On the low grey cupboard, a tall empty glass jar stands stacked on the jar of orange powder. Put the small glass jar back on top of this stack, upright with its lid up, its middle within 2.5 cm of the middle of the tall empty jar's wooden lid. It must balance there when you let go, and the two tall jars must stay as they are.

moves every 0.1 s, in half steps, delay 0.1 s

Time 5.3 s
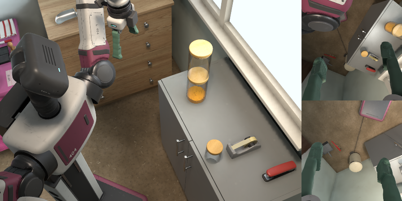C555 R434705294500600501540499592100e375653288 L468678431500600500540500592100e438653474

hold
L504502500
L514506497498494498500
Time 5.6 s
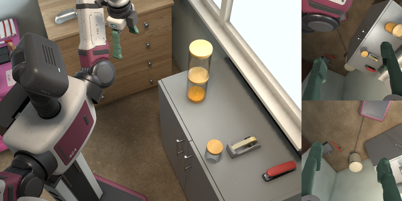C555 R434705294500600501540499592100e375653288 L468678431500600500540500592100e439653474

L534514495496486496500
L555526491493478493500
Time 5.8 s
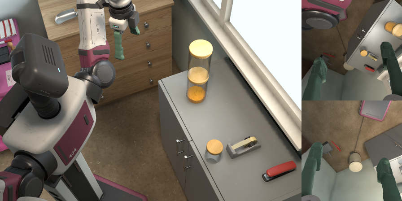C555 R434705294500600501540499592100e375653288 L472680430501600499535501594100e441653474

L577538487489472491500
L597548486483464489500
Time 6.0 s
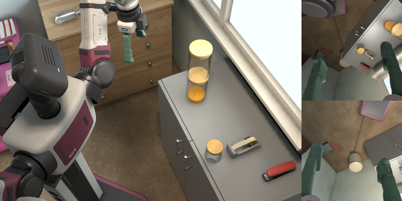C555 R434705293500600501540499592100e375653288 L480684429505600495525503597100e445654476

L613560482479456488500
L623574479475448486500
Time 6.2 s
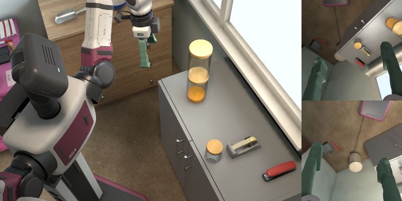C555 R434705293500600501540499592100e375653288 L492691427510599489509510599100e452657477

L626586477469444485500
L626594475463440485500
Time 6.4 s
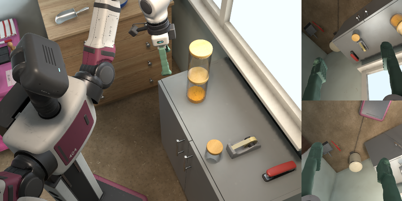C555 R435705293500600501540499592100e375653288 L506700424518596481489522597100e460663480

L622602475457436488500
L614606474449436490500
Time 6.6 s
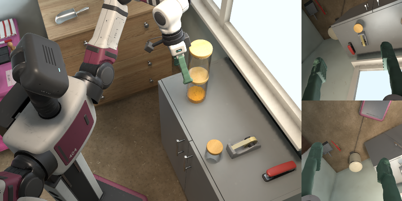C555 R435705294500600501540499592100e375653288 L520712422528592471467537587100e466670483

L600608475443436493500
L582604477437438495500
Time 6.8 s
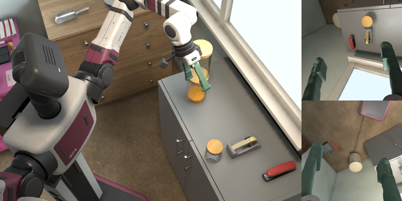C555 R435705294500600501540499592100e375653288 L531724419538584461449554567100e471680486

L565596480432440498500
L545586484428444500500
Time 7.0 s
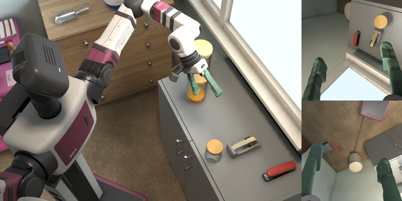C555 R435705294500600501540499592100e375653288 L538735417548572450437568538100e473693490

L525574490426448502500
L508562497426454504500
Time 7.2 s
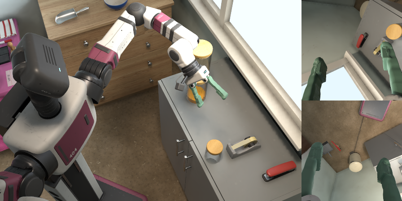C555 R435705294500600501540499592100e375653288 L542744416559557443432574505100e471705492

L492548503428462506500
L481536508434470506500
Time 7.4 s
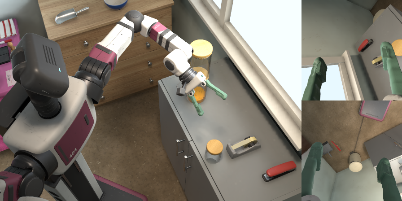C555 R435705294500600501540499592100e375653288 L541749416567542438432569474100e466715494

L475526510440474505500e449564510
L471516513446480505500
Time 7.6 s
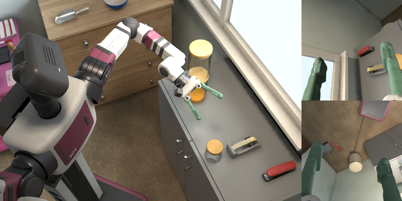C555 R434705294500600501540499592100e375653288 L538752418572528437435559452100e460722495

L471510511454486502500
L475506508462490501500
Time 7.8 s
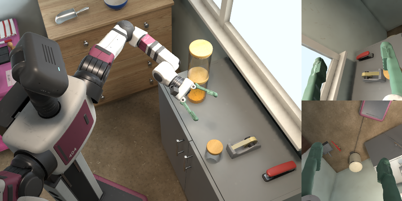C555 R434705294500600500540499592100e375653288 L535754419576517437438548438100e455727496

L479502508472492502500
L486500505484496501500
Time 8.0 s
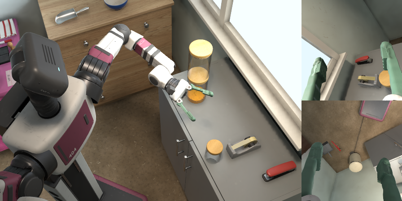C555 R434705294500600501540499592100e375653288 L532754420578511438440540431100e451730496

L494500503
L500500500498500500500
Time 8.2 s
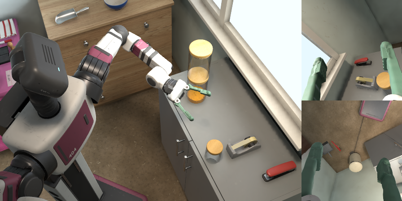C555 R434705294500600501540499592100e375653288 L532754420578509438440539430100e450730496

hold
hold
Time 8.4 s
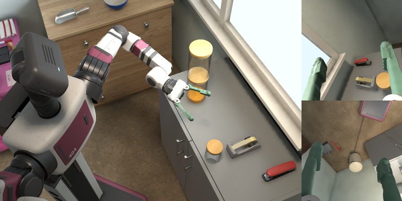C555 R434705294500600501540499592100e375653288 L532754420578509438440538429100e450730496

L500502500
L498516504496494500500
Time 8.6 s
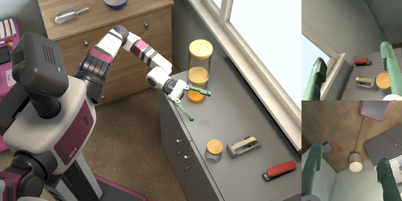C555 R435705294500600501540499592100e375653288 L532754420578509438440538430100e450730496

L497534510492488501500
L501548516488480501500
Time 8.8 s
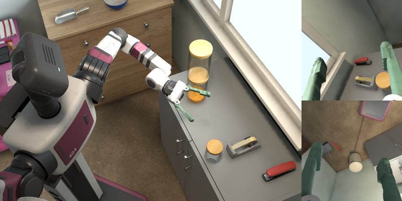C555 R435705294500600501540499592100e375653288 L532758421581507442443536426100e447736494

L508560517484474501500
L511570515482472504500
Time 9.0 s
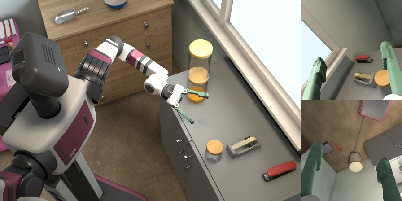C555 R434705294500600500540499592100e375653288 L532764423586503450451531418100e441747488

L515576513482470504500
L516580505482468506500
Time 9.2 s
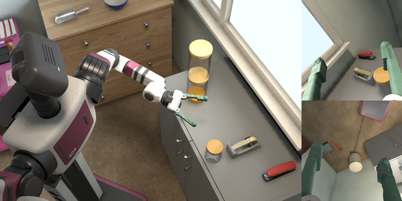C555 R434705294500600500540499592100e375653288 L534773425592501460461524411100e436757480

L515586493483468508500
L512592477483472510500
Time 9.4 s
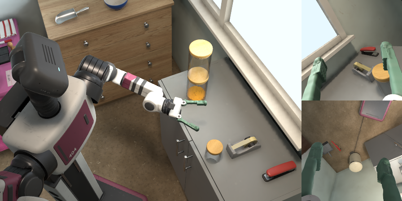C555 R434705294500600500540500592100e375653288 L536782424596501472472517405100e433767469

L509594463483474512500
L504584453485478511500
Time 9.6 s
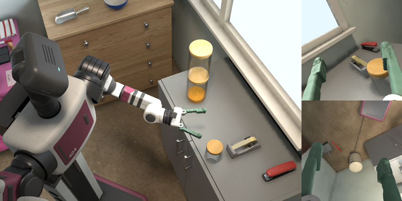C555 R434705294500600500540500592100e375653288 L537793420598503481481509402100e432773457

L500570448487484511500
L496550456491490511500
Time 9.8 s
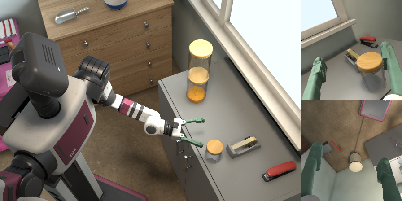C555 R434705293500600500540499592100e375653288 L537801414599506488488504401100e433777447

L495532468493494509500
L499516484
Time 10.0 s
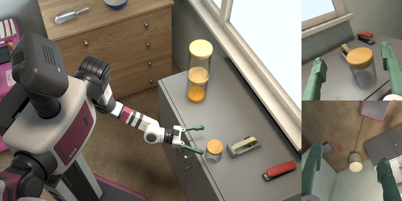C555 R435705293500600501540499592100e375653288 L536804410599508490490500400100e433778442

L500506496
hold
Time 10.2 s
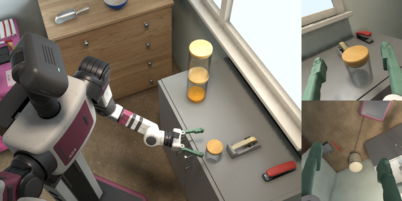C555 R434705293500600501540499592100e375653288 L536805410599509491490500400100e433778442

hold
hold
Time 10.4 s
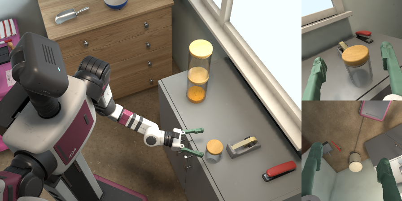C555 R435705294500600501540499592100e375653288 L536805410599509490490500400100e433778442

hold
L514518497
L530538493
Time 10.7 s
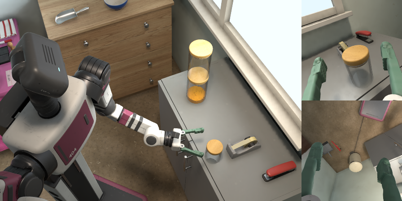C555 R434705293500600501540499592100e375653288 L537806410599509490490500400100e435778441

L540546495
L544550494
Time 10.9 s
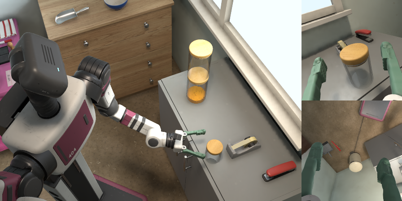C555 R434705294500600501540499592100e375653288 L541810409599508490490500400100e441779440

L544546494
L542538494
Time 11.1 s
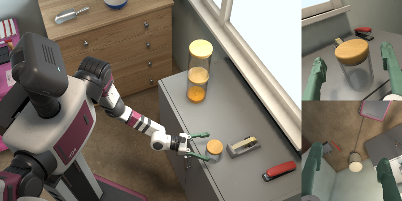C555 R435705294500600501540499592100e375653288 L546816408599508490490500400100e449778438

L532528495
L520520498500500502486
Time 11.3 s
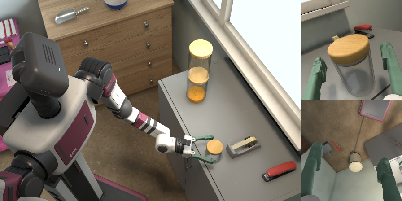C555 R435705294500600501540499592100e375653288 L550820408599508490490500400100e456777436

L512512499
L508506499
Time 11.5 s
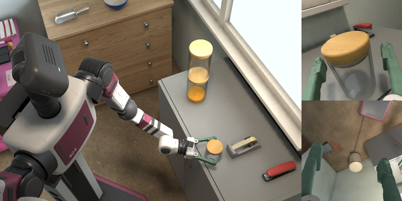C555 R435705293500600501540499592100e375653288 L552822407599508490490500400100e459776435

hold
hold
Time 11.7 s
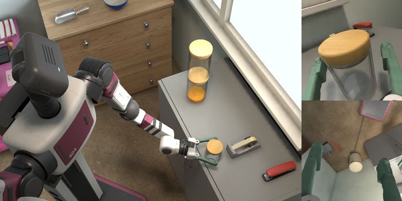C555 R434705294500600501540499592100e375653288 L553822407599509490490500400096e460776434

L500500500500500500460
L500500500500500500460
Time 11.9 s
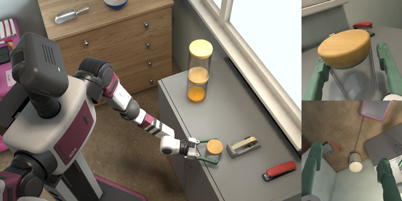C555 R435705294500600501540499592100e375653288 L553822407599509490490500400084e460776434

L500500500500500500460
L500500500500500500460
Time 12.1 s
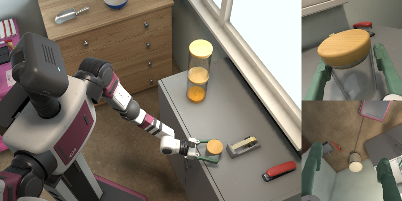C555 R434705294500600501540499592100e375653288 L553822407599509490490500400070e460776434

L500500500500500500490
L500500500500500500490
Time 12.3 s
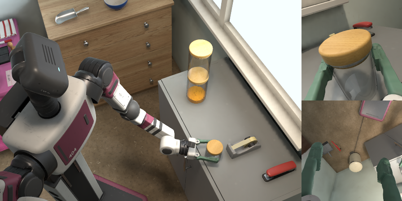C555 R434705294500600501540499592100e375653288 L553822407599509490490500400070e460776434

L500500500500500500490
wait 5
L500488504500498500500
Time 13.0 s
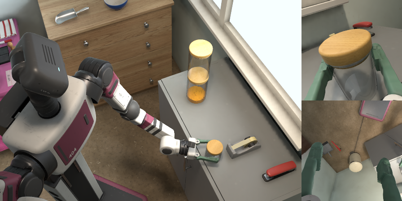C555 R434705294500600501540499592100e375653288 L553822407599509490490500400069e460776434

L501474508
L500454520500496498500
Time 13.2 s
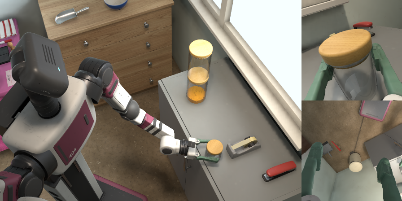C555 R435705294500600501540499592100e375653288 L553821408599509491491500400069e457777436

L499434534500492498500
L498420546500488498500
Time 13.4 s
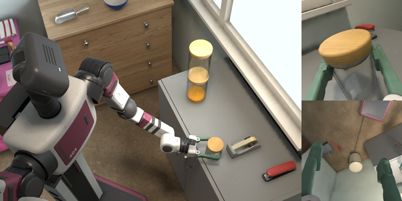C555 R435705293500600501540499592100e375653288 L553813412599509494494500400070e452777439

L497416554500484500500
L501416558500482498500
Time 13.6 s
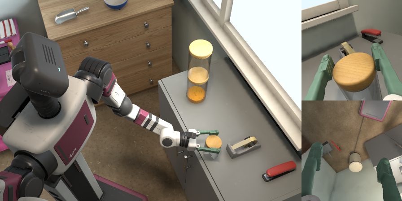C555 R434705294500600501540499592100e375653288 L553806416600509498498500400071e447778443

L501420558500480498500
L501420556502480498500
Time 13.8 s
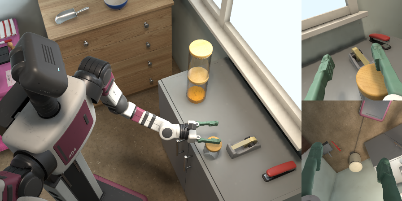C555 R434705294500600501540499592100e375653288 L553796423599509504504500400068e444778444

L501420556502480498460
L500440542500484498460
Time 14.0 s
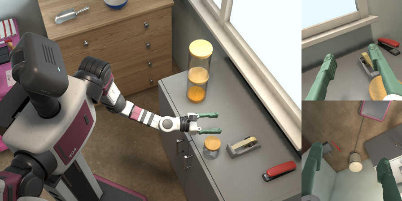C555 R435705294500600501540499592100e375653288 L553788429599509510510500400060e443778445

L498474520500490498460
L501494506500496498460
